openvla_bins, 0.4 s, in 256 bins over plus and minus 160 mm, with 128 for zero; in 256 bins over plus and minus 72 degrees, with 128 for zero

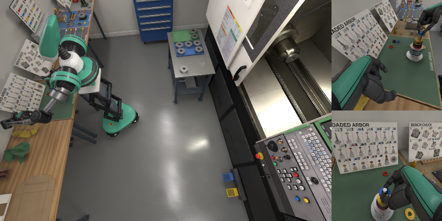R -1176 -237 1418, -22 78 59, -88 -41 22, 7, tips 15 32 123, 16 62 124, 7 45 62, -10 43 56, -22 42 51. L -1233 42 1291, 39 7 92, 67 66 -34, 35, tips 15 -13 125, 15 -81 125, 7 -44 74, -10 -41 66, -21 -39 60. Base. Camera 1361, -2 -43 -90

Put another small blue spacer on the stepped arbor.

128 131 136 128 128 128 0 128 128 128 128 128 128 128 128 128 128 128 128 128 128 128 128 128 128 128 128 128 91 128 128 128 128 128 128 128 128 128 128 128 128 128 128 128 128 128 128
